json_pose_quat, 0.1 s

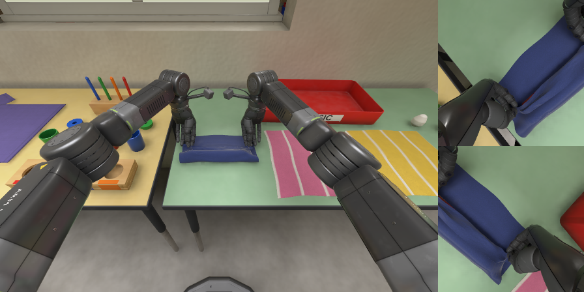R 594 -109 29, -65 -5 -76, 75 13 -64, 0, tips 13 50 120, 18 62 126, 4 55 124, -12 52 121, -28 54 110. L 592 112 31, -64 4 -76, -75 13 64, 0, tips 16 -44 122, 22 -57 126, 4 -55 124, -12 -51 121, -28 -53 109. Base. Head 0 40. Camera 142 0 512, 68 0 -74, 0 -100 0
{"right": {"position": [0.594, -0.109, 0.029], "rotation": [0.245, -0.611, -0.712, 0.242], "gripper": 0.000, "thumb": [0.013, 0.050, 0.120], "index": [0.018, 0.062, 0.126], "middle": [0.004, 0.055, 0.124], "ring": [-0.012, 0.052, 0.121], "little": [-0.028, 0.054, 0.110]}, "left": {"position": [0.592, 0.112, 0.031], "rotation": [0.246, 0.615, -0.709, -0.240], "gripper": 0.000, "thumb": [0.016, -0.044, 0.122], "index": [0.022, -0.057, 0.126], "middle": [0.004, -0.055, 0.124], "ring": [-0.012, -0.051, 0.121], "little": [-0.028, -0.053, 0.109]}, "base": [0.000, 0.000, 0.000], "head": [0.001, 0.698]}

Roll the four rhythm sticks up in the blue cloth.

{"right": {"position": [0.596, -0.109, 0.027], "rotation": [0.246, -0.611, -0.712, 0.244], "thumb": [0.019, 0.070, 0.108], "index": [0.020, 0.038, 0.117], "middle": [0.005, 0.049, 0.121]}, "left": {"position": [0.595, 0.112, 0.028], "thumb": [0.019, -0.064, 0.112], "index": [0.020, -0.042, 0.119], "middle": [0.005, -0.049, 0.122], "ring": [-0.012, -0.050, 0.121]}}
